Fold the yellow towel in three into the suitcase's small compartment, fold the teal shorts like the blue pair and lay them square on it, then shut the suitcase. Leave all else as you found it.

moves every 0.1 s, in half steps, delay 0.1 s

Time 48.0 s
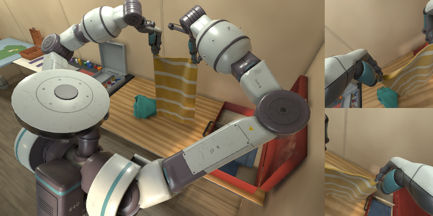C542 R534608461499600501556500583000t521556651i533568655m505565653e572588340 L483608492500600500449501414000t523447652i530432656m505439653e360592476

R483520475497506497500 L480518475
R480520472499506499500 L480520472
R479518470500506500500 L479520470
R478520472499508501500 L479520470
R479520473499508501500 L479520473
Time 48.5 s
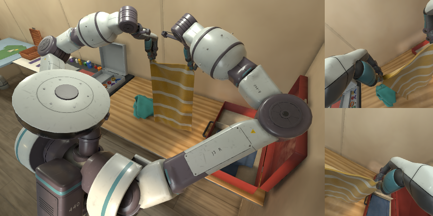C542 R528615453500600500562500579000t521556651i533568655m505565653e573590338 L477614484501600501449501414000t523447652i530432656m505439653e354594476

R480520475500506500500 L480520475
R482520473500506500500 L480522475499500501500
R484522476499506501500 L484522476
R488522481e500498492 L488522481
R490522485499502499500 L490522485
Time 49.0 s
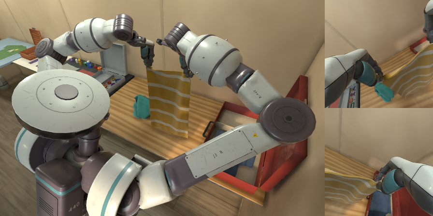C542 R524620447500600500565500576000t521556651i533568655m505565653e575591335 L473620478500600500449500414000t523447652i530432656m505439653e350597476

R490522485499504499500 L491522487
R490524485 L490522485e487502498
R491524487500502500500 L491524487
R498524494 L498524494
R503526503 L504526504
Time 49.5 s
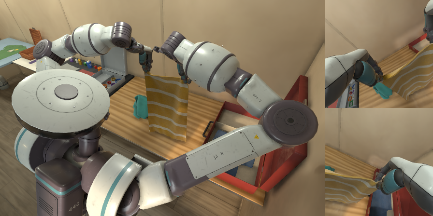C542 R522626444501600500567499575000t521556651i533568655m505565653e575592334 L471626474500600500449500414000t523447652i530432656m505439653e347599476

R506530510 L506528510
R509530513 L509530513
R513522521 L513524521
R517516528501498499500 L517516528503500497500
R519514531503496497500e501506507 L519514531
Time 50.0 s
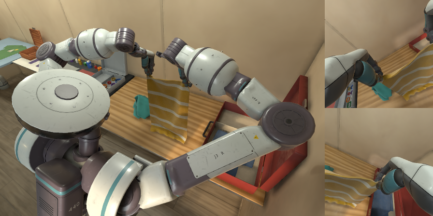C542 R526633450501600501566499575000t521556651i533568655m505565653e577596337 L474633480501600501449501414000t523447652i530432656m505439653e349602478

R519516531503494497500e501506504 L519516531503500497500e508506503
R519514531 L519514531
R519516531504496499500 L519514531503500497500
R522524534504494499500 L522524534504500499500
R523532535503494497500 L523532535506500498500
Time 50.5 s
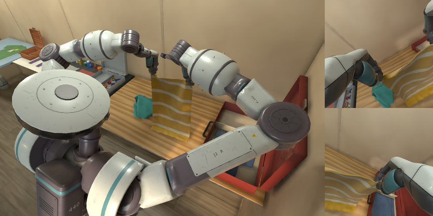C542 R531639459503600503562496578000t521556651i533568655m505565653e577599339 L480639489502600504449504414000t523447652i530432656m505439653e352605480

R525534537504494496500 L525534540504500496500
R523534538506494498500e505516509 L522534540504500496500e510516505
R523534538506494498500 L523534538e511514506
R522534537504494496500 L523534535504500496500e514516506
R525542540504496496500 L526542538504500496500
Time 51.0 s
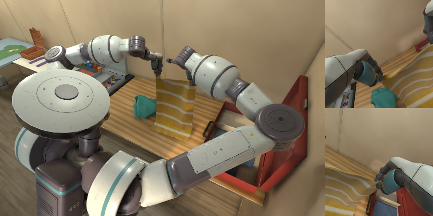C542 R537647468505600506558492581000t521556651i533568655m505565653e578604343 L486647499504600507449508414000t523447652i530432656m505439653e355610482

R527548543 L527548543504500496500
R527556543504498499500 L527554545
R527554543506498498500e502526520 L527554545504500499500
R527552543e500522521 L527552543506500498500
R527550543506498498500e499522523 L526550541504500496500
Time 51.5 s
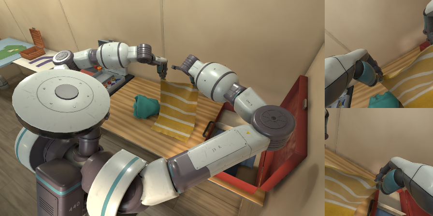C542 R545663482507599509556488582000t521556651i533568655m505565653e578611349 L494662513506599510449512415000t523447652i530432656m505439653e361618485

R526550541 L526552541504500496500
R526552541503498497500 L527552543504500496500e518522505
R529552544504498496500 L529552544
R529554544506500498500 L527550543503500497500
R527552543506500498500 L527552543504500496500
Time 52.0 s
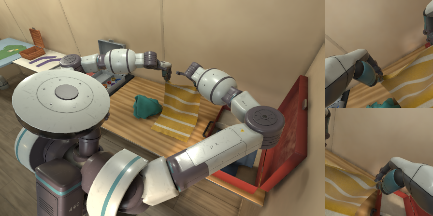C542 R552677494509599513555485582000t521556651i533568655m505565653e578619356 L501677525508599513449515415000t523447652i530432656m505439653e367625486

R526552541506498498500e494524524 L526552544504500496500
R526550541 L526552544504500496500
R527550543503498497500 L527552543506500498500e527526503
R529552544504498496500 L527554543e528524502
R527552543506498498500 L527550543504500496500e528528502
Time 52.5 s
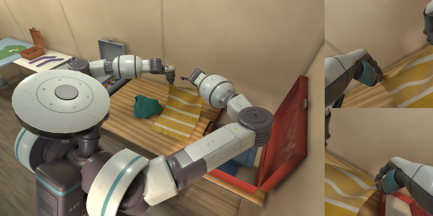C542 R559690505510598515553482583000t521556651i533568655m505565653e576627364 L508690536509598516449518416000t523447652i530432656m505439653e375633488

R527552543506498498500 L527552543504500496500e531534502
R526554544 L527554543e535532501
R526552544504500496500 L527552543503500497500e534530499
R527550543506498498500 L527550545504500496500e533530498
R527552543506498498500 L527554543506500498500e537534496
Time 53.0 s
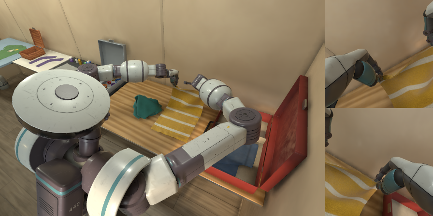C542 R567706518512597519551478583000t521556651i533568655m505565653e572635373 L516706549511598519450522417000t523447652i530432656m505439653e384641488

R527552543 L527552543506500498500e539534495
R527552543504498496500 L527552543504500496500e537534494
R526546541 L526548541504498496500e536532492
R516530524 L516530524
R504508507504500499500 L507508507
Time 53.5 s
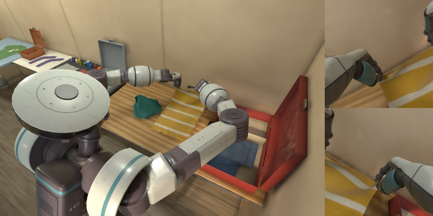C542 R573717528513597521550475583000t521556651i533568655m505565653e567644382 L522717559513597522450525417000t523447652i530432656m505439653e394649486

L497494500501500499500
hold
R500500500500500500500
L501504501
L503504503
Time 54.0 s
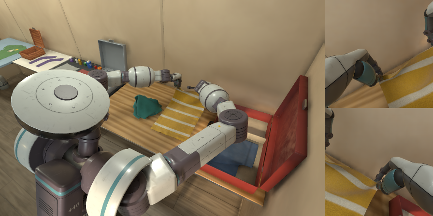C542 R573717528513597522550474583000t521556651i533568655m505565653e567644381 L521717559513597522450526417000t523447652i530432656m505439653e394649486

L503504503
L501502501
hold
hold
hold
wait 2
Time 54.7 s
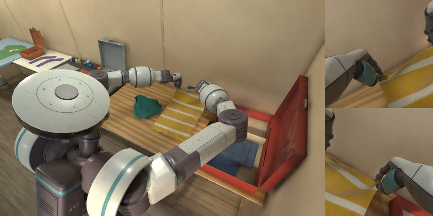C542 R573717528513597522550474583000t521556651i533568655m505565653e567644381 L522717559513597522450526417000t523447652i530432656m505439653e395650486

R487494479501500499500 L487494479503500497500
R474490459504500496500 L471490459506500498500
R468486449507500496500 L463486453507500496500e442494507
R468488449506500498500 L465486451506500495500e446494505
R470500452506500498500 L467500454504500496500
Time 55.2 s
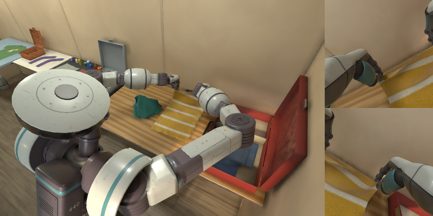C542 R566714517516595527549468581000t521556651i533568655m505565653e573644372 L514714548517595527452532419000t523447652i530432656m505439653e383649487

R470516454503500497500e518508466 L469516456503500497500
R471520456503500497500e516508467 L471518459504500499500
R473514457506500498500e515510468 L470516457504500499500
R472516453506500498500e513514470 L470516454503500497500
R472516453503500497500 L470516457504500496500
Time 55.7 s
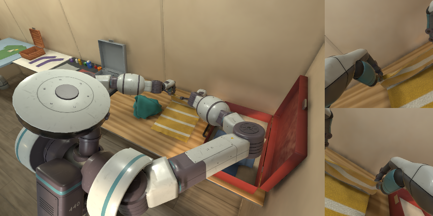C542 R559718504519593532548463579000t521556651i533568655m505565653e577647362 L506719536519593532452537420000t523447652i530432656m505439653e371653487

R471524456503500497500 L471522459
R475530460503500497500 L474530462504500499500e475516496
R477532462503498497500 L477532462504500499500e478516496
R477532462503500497500 L477532462504500499500e478520496
R475534460504500499500 L475534460503500497500e479524495
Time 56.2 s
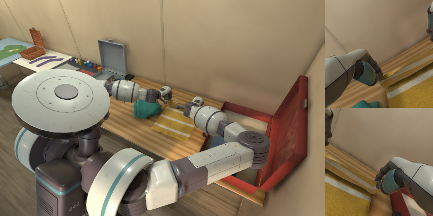C542 R552726493521591535547459578000t521556651i533568655m505565653e580653355 L500727525521591535453541422000t521443651i530434655m506443651e364659486

R475530463 L477530465503500497500
R482526471501500499500 L480528472
R486526478 L487526477
R490524482e500510494 L490522482
R491524484e500506497 L490524482
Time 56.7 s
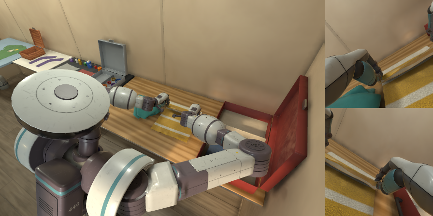C542 R548733486522591536547457577000t521556651i533568655m505565653e581658351 L495734518522591536453542422000t521443651i530434655m506443651e360664484

R490524482e500508494 L490524482
R487522482 L488522484
R490520485 L491520487
R494520490 L494522490
R498520491 L495520491
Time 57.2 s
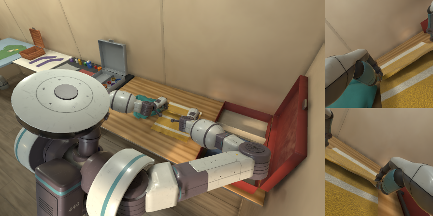C542 R545738482522591536547458578000t521556651i533568655m505565653e580661350 L493739514522591536453542422000t521443651i530434655m506443651e358668483

R496518493 L496518493e500504500
R498510494 L496510496
hold
R500500500
hold
hold
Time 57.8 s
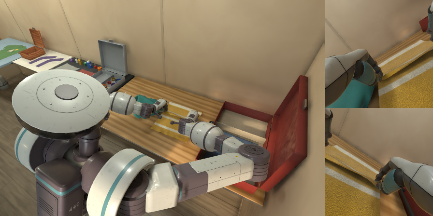C542 R545741481522591536547458578000t521556651i533568655m505565653e580663349 L492741513522591536453542422000t521443651i530434655m506443651e358668483

hold
hold
L499498499
hold
L500498500
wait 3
R499498499t505525488i496479491m501493497 L499498499t504475487i498523489m501502498
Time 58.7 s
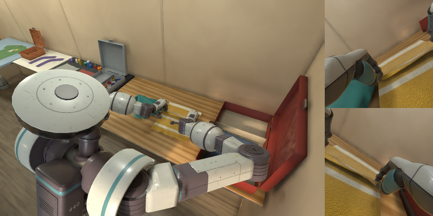C542 R545741481522591536547458578000t521556651i533568655m505565653e580663349 L492741513522591536453542422000t521443651i530434655m506443651e358668483

R499496496t503508496i496492496m501502499 L497496497t502493495i499509495m500492501
Rt501487501i496506499m501512501 Lt500514501i499489500m499482503
Rt500480502i496513500m500515501 Lt499522503i498488500m500479504
Rt502478503i497513500m500513501 Li500488500m500484503
Rt500487502i498508501m500506501 Li500494500
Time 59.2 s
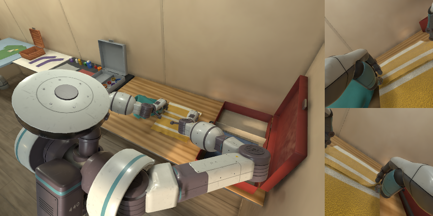C542 R545740481522591536547458578021t521538653i531579654m506580654e580662349 L492740513522591536453542422019t521461653i530422655m506422654e358668483

Rt500497500i499502500m500501500
Rt500501500i500499500m500499500
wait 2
R495492494 L496494493i500499500
R491486487t500499500i500501500m500501500e503488495 L491486487
R491482484 L488482484t500501500i500498500m500499500
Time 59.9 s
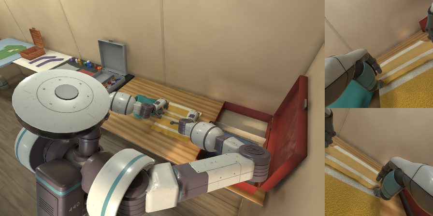C542 R544739480522591536547458578025t521535653i530581654m506581654e581661348 L491740512522591536453542422025t521465653i530420655m506419655e356668483

R491480484 L490480482
R487472482494500502500 L488472481497500503500
R486460481491500505500 L488458481491500505500e491466505
R486452478490500506500 L487452479490500506500e490458506
R489456478491500505500 L487456477490500506500e491464505
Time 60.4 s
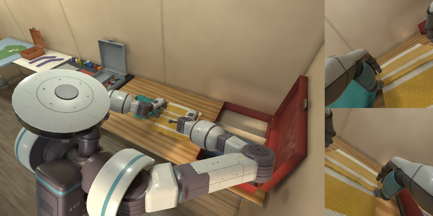C542 R540730474519593532548463580027t521534653i530582654m506582654e583656345 L488730506520593532452537421027t521466653i530418655m506418655e353661484

R491472487494500502500 L492474485
R495492497497500503500
hold
R503502503
hold
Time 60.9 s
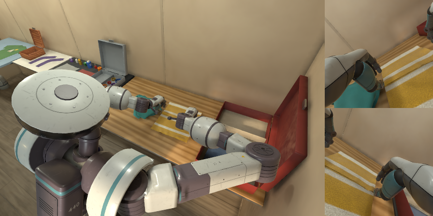C542 R539727472518594529548466581027t521534653i530582654m506582654e583653344 L487727504518594529452534419027t521466653i530418655m506418655e352659484

L499498499
L499498499
L499498499
hold
R500500500
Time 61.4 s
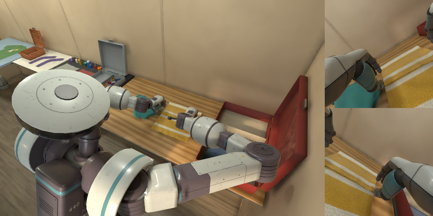C542 R539727472518594529548466581027t521534653i530582654m506582654e583653344 L487726504518594529452535419027t521466653i530418655m506418655e352659484

hold
hold
Re500482508
Re499460517
Re497448521
Re496446522
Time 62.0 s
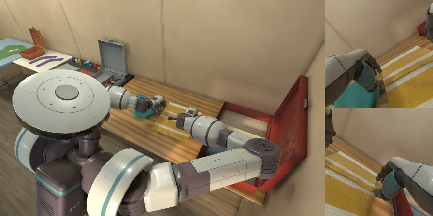C542 R539727472518594530548465580027t521534653i530582654m506582654e583646346 L487726504518594529452535419027t521466653i530418655m506418655e352659484

Re493446525
Re491444526 L500500500
Re490442528
Re489446526
Re486444529
